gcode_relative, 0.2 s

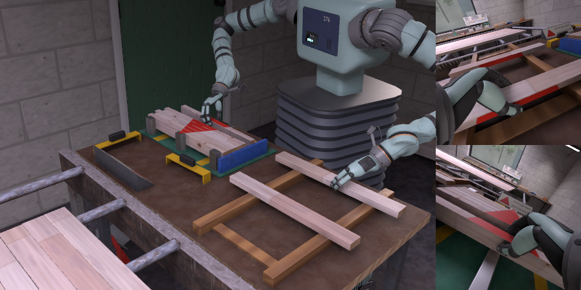R 415 -140 55, 14 43 -89, 95 18 24, 18, tips 13 22 104, 17 53 106, 3 53 105. L 263 364 42, 21 -52 -83, -95 -30 -5, 44, tips 12 -11 105, 17 -67 105, 3 -67 105. Base. Camera 1069 1177 705, -41 -80 -45, -89 45 1

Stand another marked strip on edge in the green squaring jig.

T1 G91 G1 X-0.4 Y0.5 Z1.9 A-0.5 B-4.3 C-1.9 S20.2
T1 M100 (thumb) -0.4 -2.0 -0.2
T1 M100 (index) -0.1 1.2 0.0
T1 M100 (middle) 0.0 1.3 -0.1
T2 G91 G1 X-0.3 Y-0.1 Z0.3 A0.0 B0.0 C0.0 S40.8
T2 M100 (thumb) 0.1 -3.2 0.0
T2 M100 (index) 0.0 -1.9 0.0
T2 M100 (middle) 0.0 -1.9 0.1
